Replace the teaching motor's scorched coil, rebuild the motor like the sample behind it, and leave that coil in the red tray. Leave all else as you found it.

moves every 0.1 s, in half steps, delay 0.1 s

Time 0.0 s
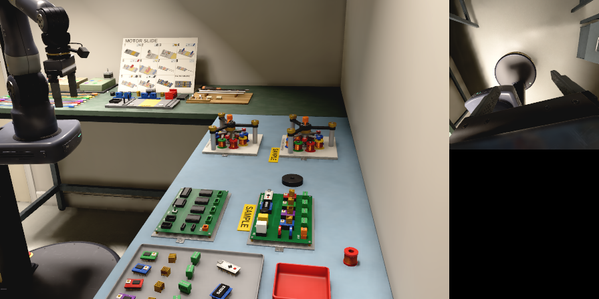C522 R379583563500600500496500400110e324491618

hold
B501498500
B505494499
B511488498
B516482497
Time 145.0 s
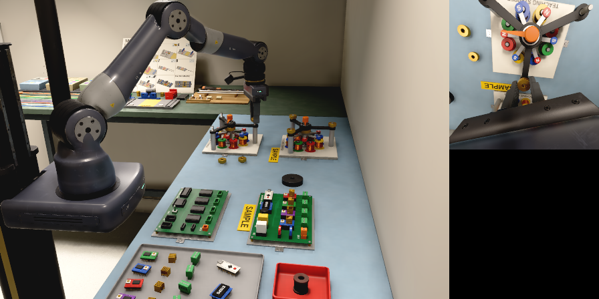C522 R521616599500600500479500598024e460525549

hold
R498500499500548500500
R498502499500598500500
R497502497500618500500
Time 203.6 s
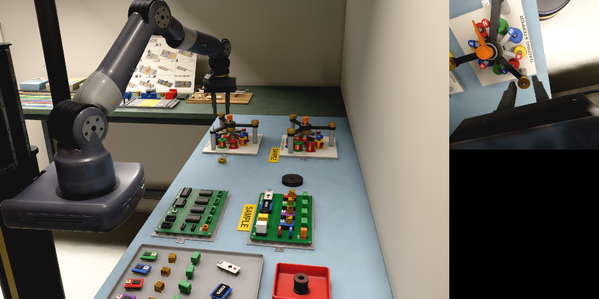C522 R492612623500600500401500514037e445520558

R501460409500430500500
R499486388500410500500
R499504380500400500500
R499512380498398501500
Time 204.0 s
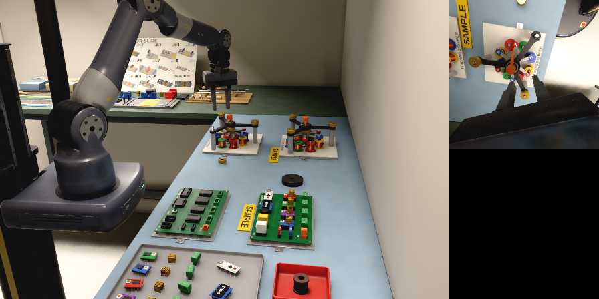C522 R492606602500600501409501458037e441508543

R499518380498396501500
R500522384498398501500
R500540390498398501500
R500558405498398501500
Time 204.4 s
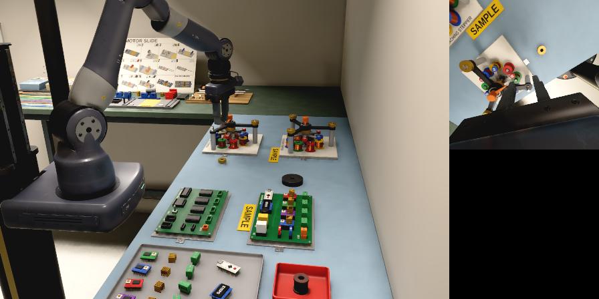C522 R492611576500600500465500406037e439503531

R499572432498398501500
R497574459499400498500
R499558482499418498500
R500536494500442500500
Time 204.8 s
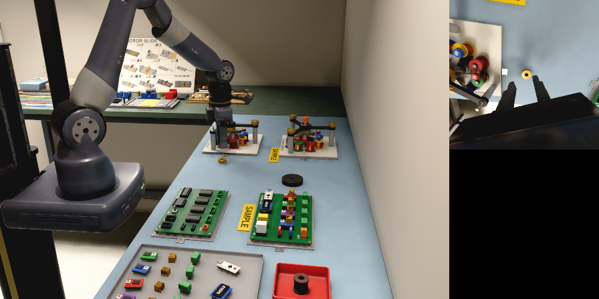C522 R492626563500600500538500407037e445505531

R499516498500470500500
R498502499500490500500
R498498499
hold
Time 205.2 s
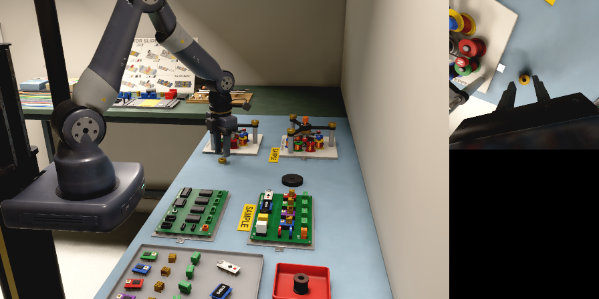C522 R492629563500600500556500417037e447506532

hold
R497512497
R495526497
R498532499
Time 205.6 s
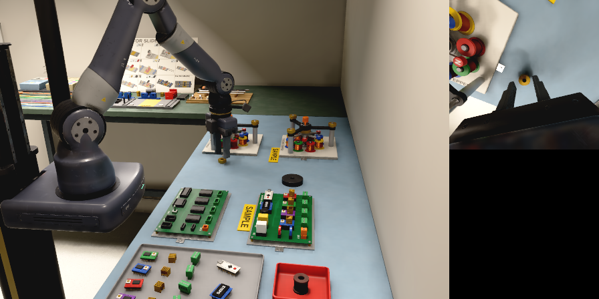C522 R492632563500600500555500417037e448508533

R499528498
R499514498
hold
R498498499
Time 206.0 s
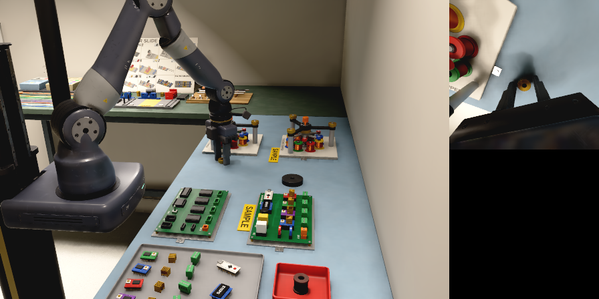C522 R492636563500600500555500417037e450510535

R498500499500500500463
hold
R499498498
hold
hold
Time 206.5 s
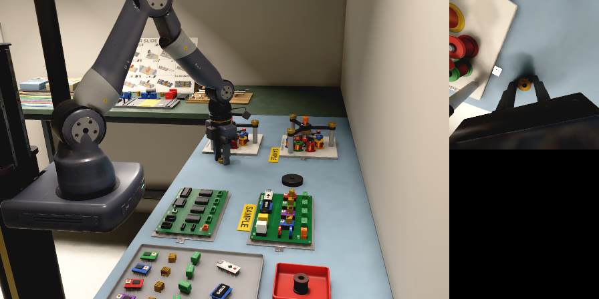C522 R492636563500600500555500417037e450510535

hold
hold
hold
hold
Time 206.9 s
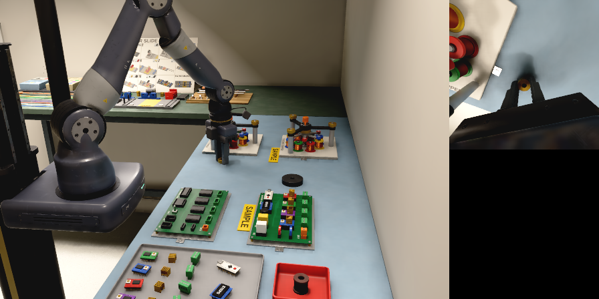C522 R492636563500600500555500417025e450510535

hold
R499494498
R499486498500496500500
R498476501500478500500
R497470503499454498500
R494464510500424500500
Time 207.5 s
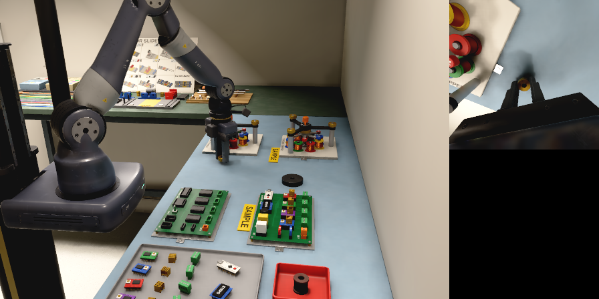C522 R492633563500600500565500424025e448508533

R494458516500402500500
R492454523500396500500
R489450528498392501500
R488452532498392501500
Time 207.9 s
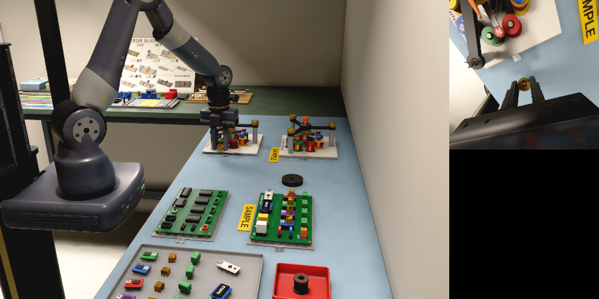C522 R491624568500600500599500487025e442504532

R487452537500392500500
R487456539500394500500
R486458539500392500500
R485462537500392500500
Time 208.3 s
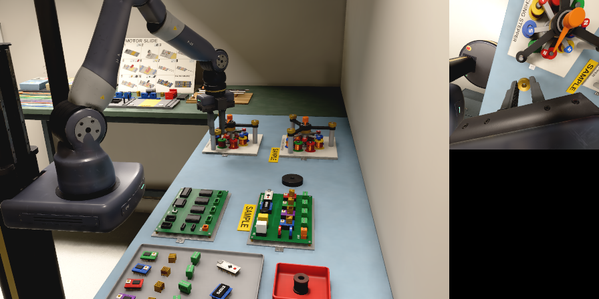C522 R488614576500600499577500564025e437502533

R486468535500392500500
R488482532500390500500
R491494529500396500500
R493506519500416500500
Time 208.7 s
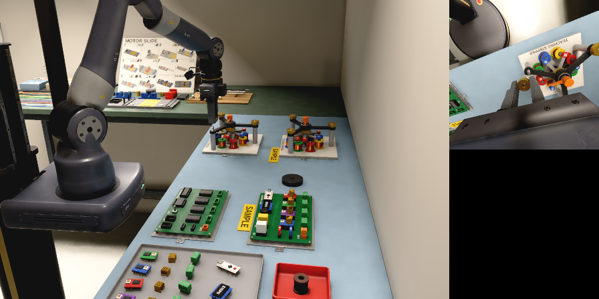C522 R485608584501600500506500600025e435502535

R496514507500438500500
R498514501501468502500
R500510500500490500500
hold
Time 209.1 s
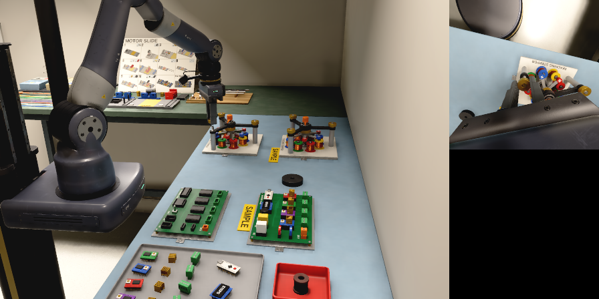C522 R485611586500600500468500595025e437503537

hold
hold
R499502498
R499508496
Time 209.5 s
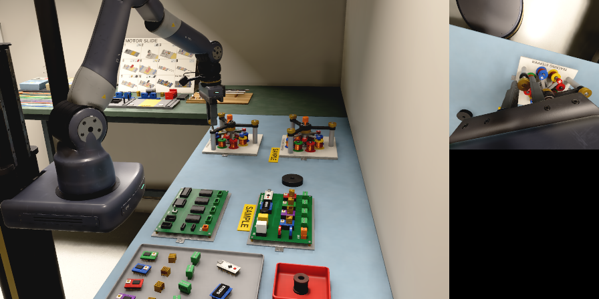C522 R485612586500600500468500595025e437504537

R499518496
R499522498
R500516500
R499504498
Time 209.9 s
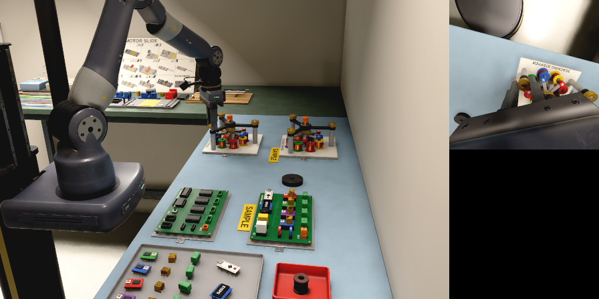C522 R485616586500600500468501595025e438505538

hold
hold
R499500498502550499500
R499500498502598499500
R499500498502616499500
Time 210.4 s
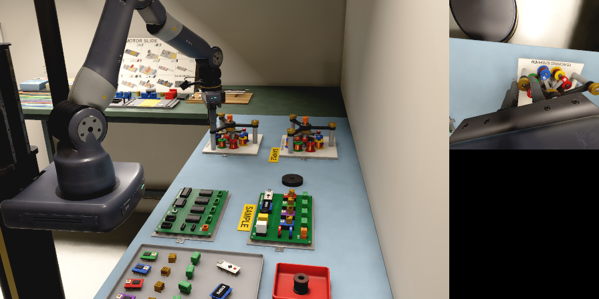C522 R485616586500600500503500600025e438505538

R499500498502618499500
R499500496502618499500
R499500496502618499500
R499500496502616499500
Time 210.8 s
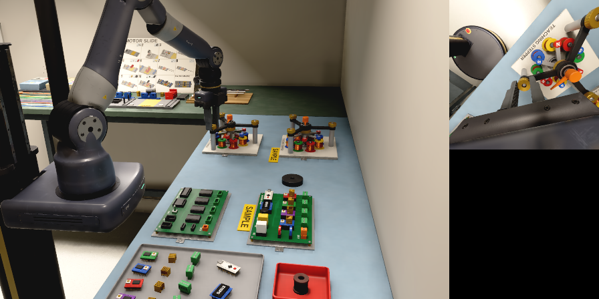C522 R485616586500600500580500560025e438505538

R499500496502618499500
R499500496502618499500
R499500496500618500500
R497500497500616500500
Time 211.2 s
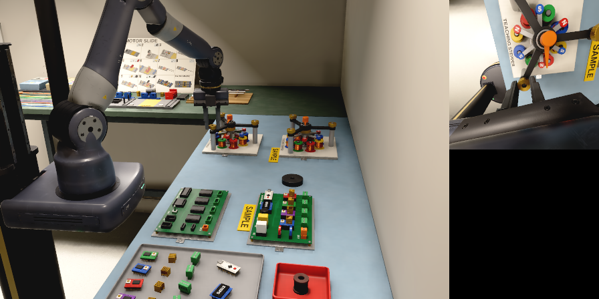C522 R485616586500600500597500475025e438505538

R497500497500618500500
R497500497500618500500
R497500497500618500500
R497500497500618500500
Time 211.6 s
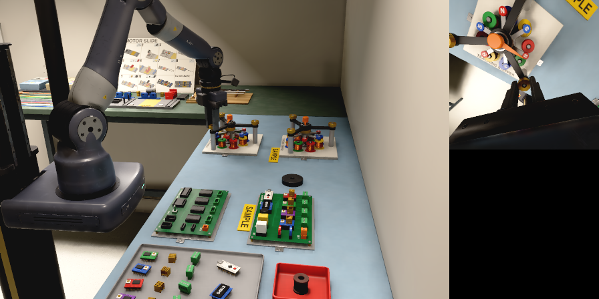C522 R485616586500600500541500409025e438505538

R498500499500618500500
R498500499502616499500
R498500499502618499500
R498500499500616500500
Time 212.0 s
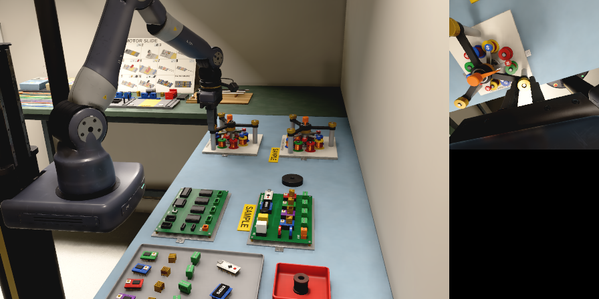C522 R485616586500600500455500411025e438505539

R498500499502618499500
R498500499502618499500
R498500499502618499500
R499500498502618499500
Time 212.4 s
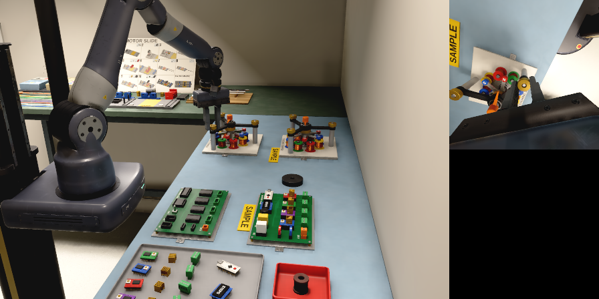C522 R485616586500600500402500479025e438505538

R499500498502608499500
R499500498500568500500
R499502498500516500510
R499502498499454498508
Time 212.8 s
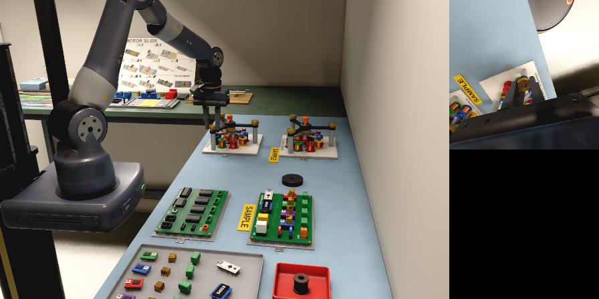C522 R485616586500600500404500529028e438505539

R499500498499406498500
R498498499500386500500
R498498499500384500500
R499498498500384500500
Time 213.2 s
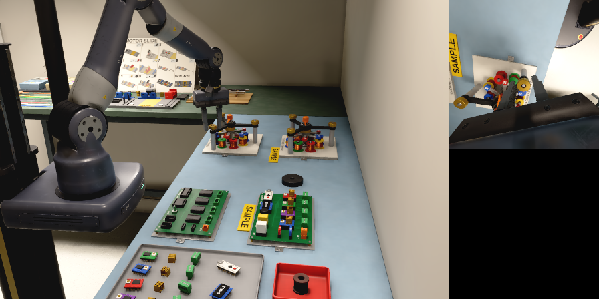C522 R485616586500600500412500453035e438505539

R499498498500382500500
R499498498498382501500
R499498498498384501500
R499500498500384500500
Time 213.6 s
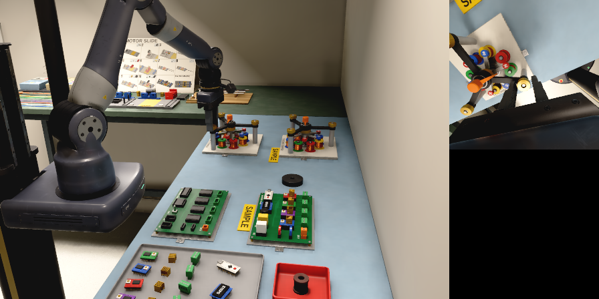C522 R485616586500600500482500402033e438505539

R499500498500382500500
R499498498500384500500
R498498499500382500500
R498498499498382501500
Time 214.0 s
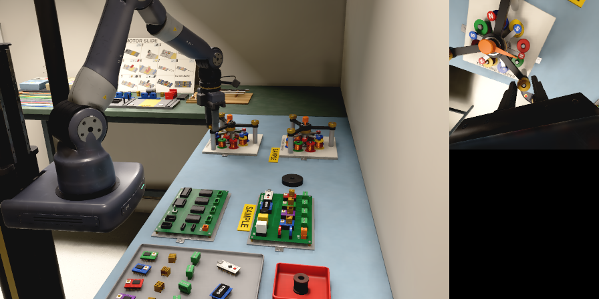C522 R485616586500600500565500424033e438505538

R499500498498382501500
R500500500500382500500
R499498498500384500500
R499498498500384500500
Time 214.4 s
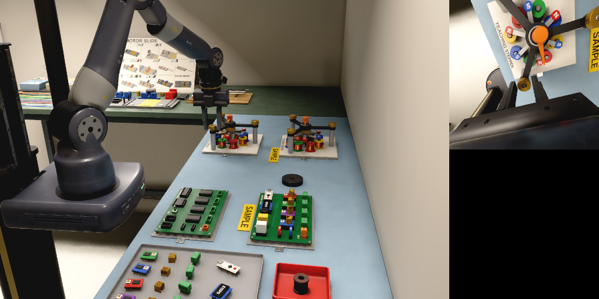C522 R485616586500600500600500504033e438505539

R499498498500384500500
R499500498500382500500
R498500499500382500500
R498498499500384500500
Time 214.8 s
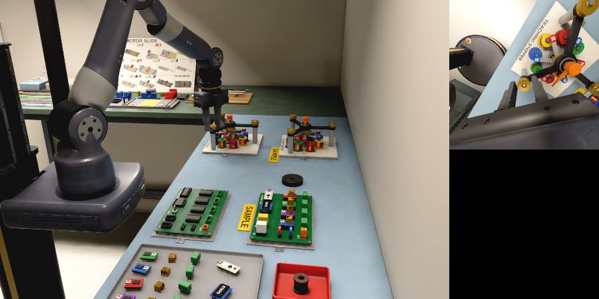C522 R485616586500600500560500580033e438505539

R499498498499384498500
R499498498499382498500
R499498498500390500467
R499498498500430500500
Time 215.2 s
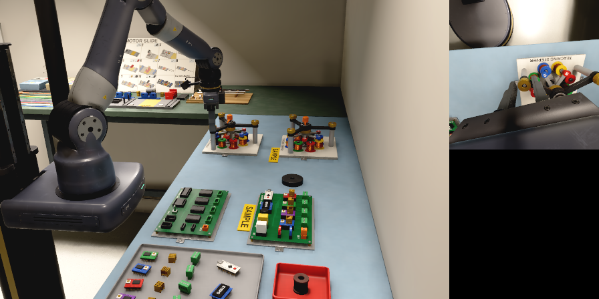C522 R485616586500600500478500598033e438505538

R499500498
hold
R499500498500508500500
R499500498500550500500
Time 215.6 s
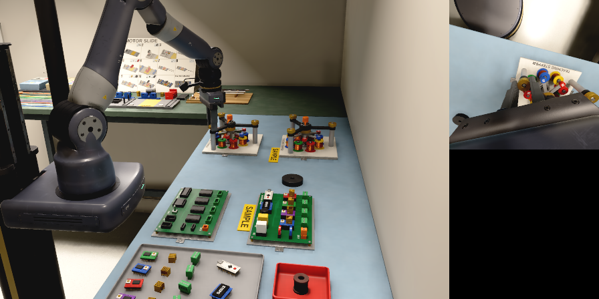C522 R485616586500600500469500595025e438505539

R499500498500594500500
R499500498500614500500
R499500498500618500500
R499500498502618499500
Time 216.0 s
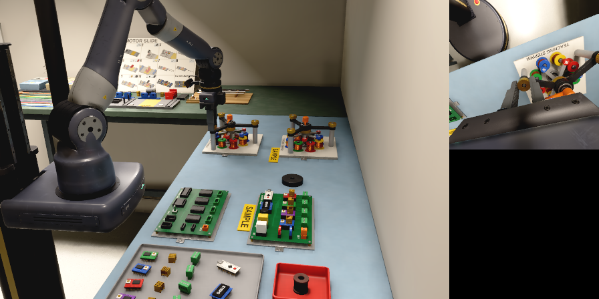C522 R485616586500600500547500588025e438505539

R499500498502616499500
R499500498502616499500
R499500498502616499500
R499500498502618499500
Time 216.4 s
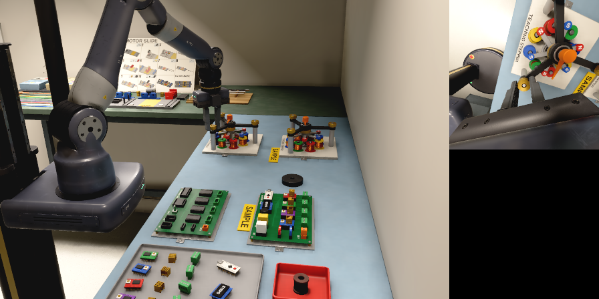C522 R485616586500600500598500520025e438505539

R499500498502618499500
R499500498500618500500
R499500498500618500500
R499500498502616499500
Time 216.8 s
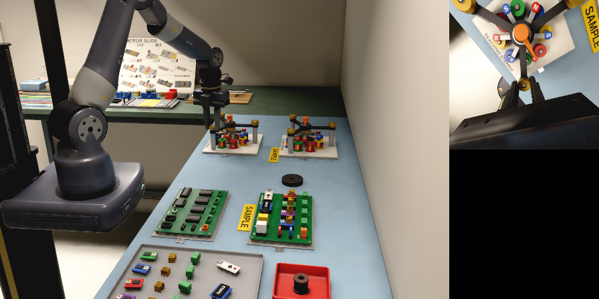C522 R485616586500600500577500436025e438505539

R499498498502618499500
R499498498500618500500
R498496499500618500500
R498496499502618499500
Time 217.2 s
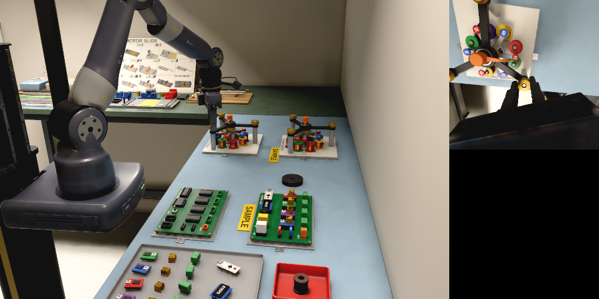C522 R485616586500600500498500400025e438505539

R499494498502616499500
R499494498500616500500
R499492498502616499500
R499492498501618498500
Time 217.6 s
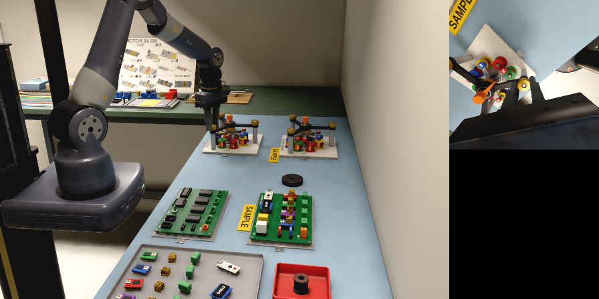C522 R485616586500600500421500439025e438505539

R499492498499618498500
R499492498500616500500
R499492498502610499500
R499492498499568498500
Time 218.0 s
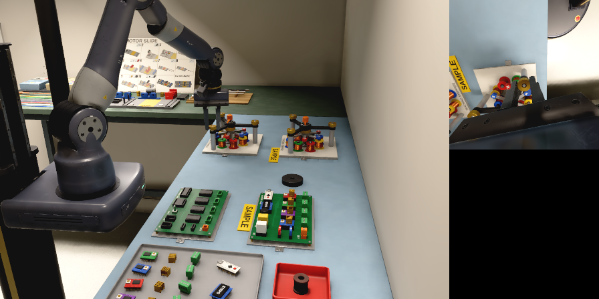C522 R485616586500600500402500521025e438505539

R498492499499524498500
hold
hold
R499494498500450500510
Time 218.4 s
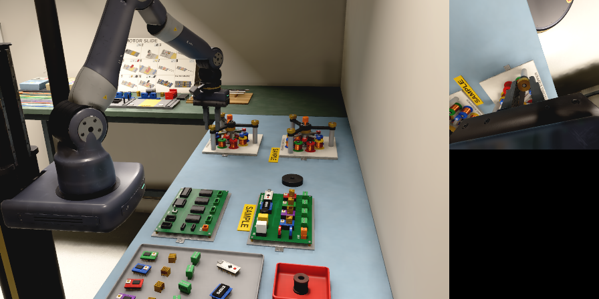C522 R485616586500600500405500531025e438505539

R499496498500400500509
R497500497500384500500
R497502497500384500500
R498500499500384500500
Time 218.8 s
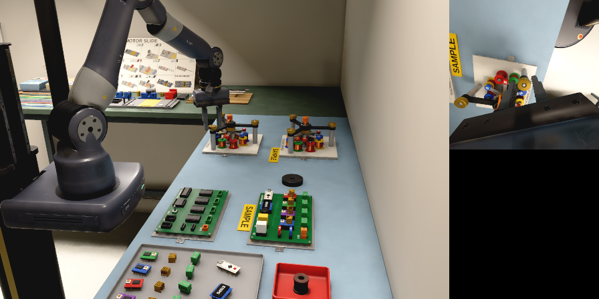C522 R485616586500600500412500452034e438505538

R499500498500384500500
R499500498499382498500
R499500498499382498500
R498498499498384501500
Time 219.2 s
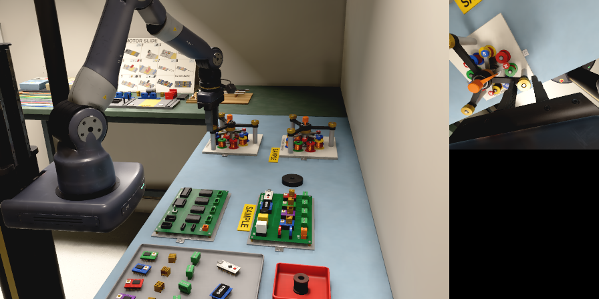C522 R485616586501600500482500402034e438505538

R499498498498384501500
R499498498500384500500
R499500498500384500500
R499500498500382500500
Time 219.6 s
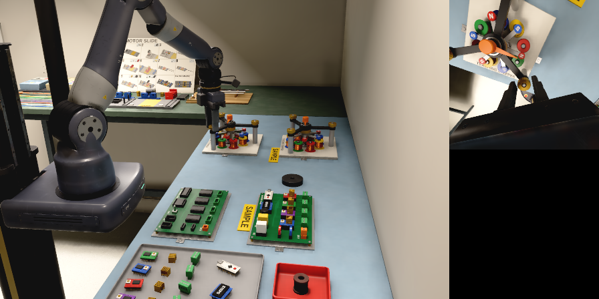C522 R485616586500600500565500424034e438505538

R499498498498382501500
R499498498498384501500
R498498499500382500500
R498498499500382500500
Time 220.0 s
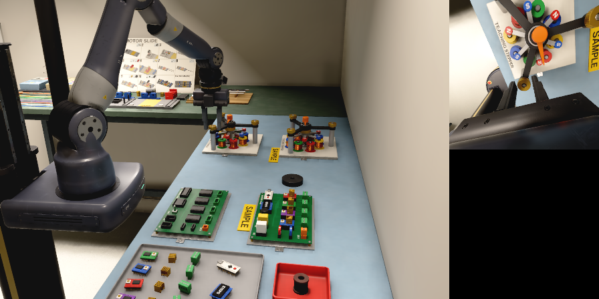C522 R485616586500600500600500503034e438505539

R499498498500382500500
R499500498500382500500
R499500498500384500500
R499498498500382500500
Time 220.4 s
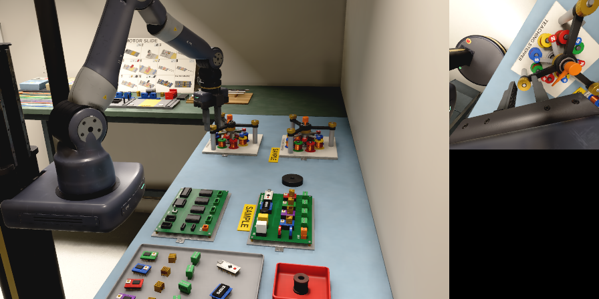C522 R485616586500600500560500580034e438505539

R499498498500382500500
R499498498499384498500
R498498499499392498466
R498498499500432500500
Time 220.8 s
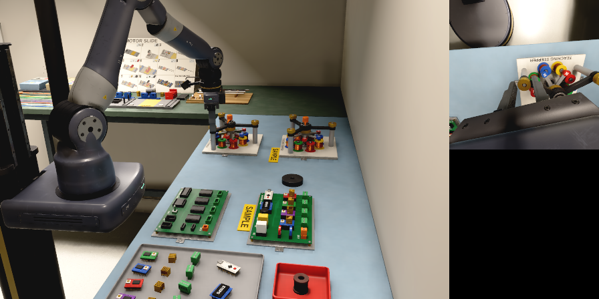C522 R485616586500600500478500597033e438505539

R499500498500476500500
hold
R499500498500508500500
R499500498500550500500
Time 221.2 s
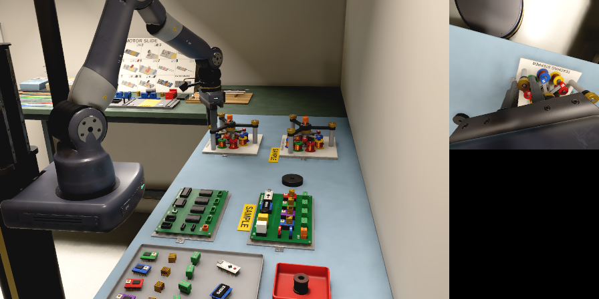C522 R485616586500600500469500595024e438505539

R499500498500594500500
R499500498502614499500
R499500498502618499500
R499500498500616500500
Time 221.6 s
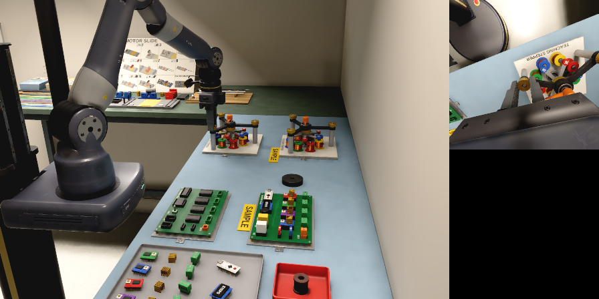C522 R485616586500600500546500589024e438505539

R499500498502618499500
R499500496502616499500
R499500496500618500500
R499500496500618500500
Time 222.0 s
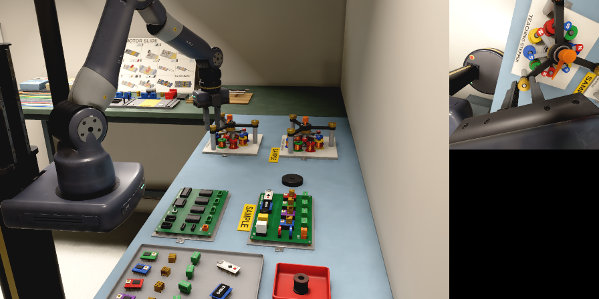C522 R485616587500600500598500519024e438505539

R499500496500618500500
R499500496500618500500
R499500496500616500500
R497500497500616500500
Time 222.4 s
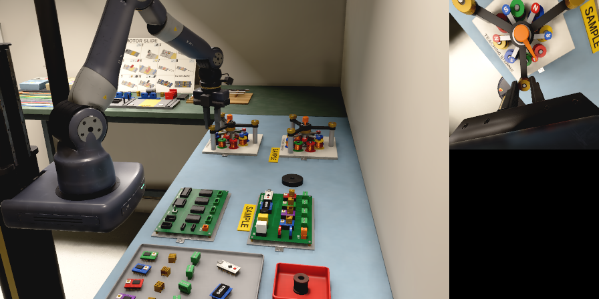C522 R485616587500600500576500436024e439505539

R497500497502616499500
R497500497502618499500
R497500497500618500500
R497500497500616500500
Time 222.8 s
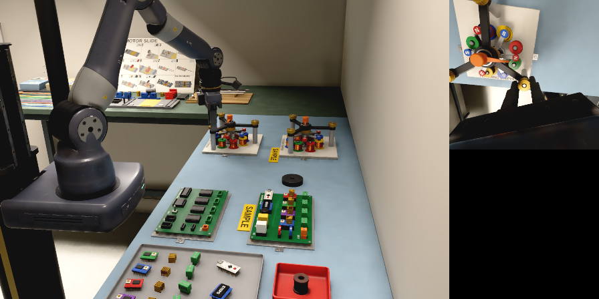C522 R485616586500600500498500400024e438505539

R497500497502618499500
R498500499502618499500
R498500499502616499500
R498500499502618499500
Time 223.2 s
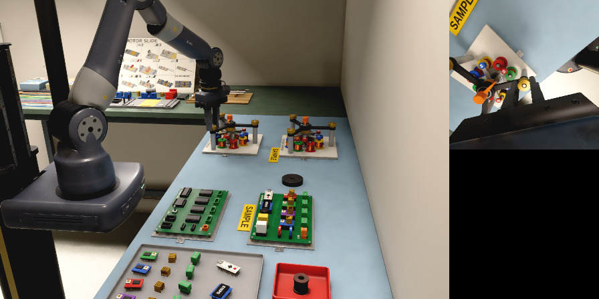C522 R485616586500600500421500439024e438505539

R498500499502618499500
R498500499502618499500
R498500499502610499500
R498500499502570499500
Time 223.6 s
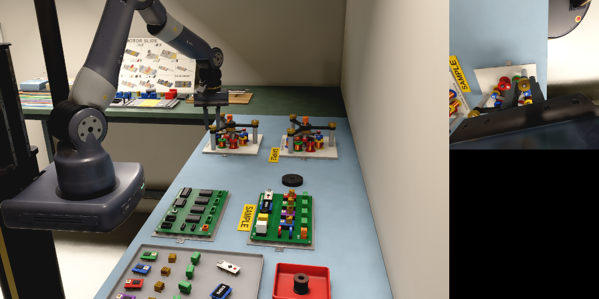C522 R485616586500600500402500521024e438505539

R499500498500516500510
R499500498500454500509
R500500500500406500500
R498498499500386500500
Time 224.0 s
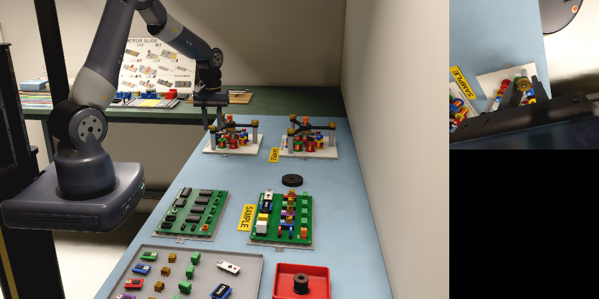C522 R485616586500600500400500495033e439505539

R498498499500382500500
R499498498500384500500
R499498498500382500500
R499498498500382500500
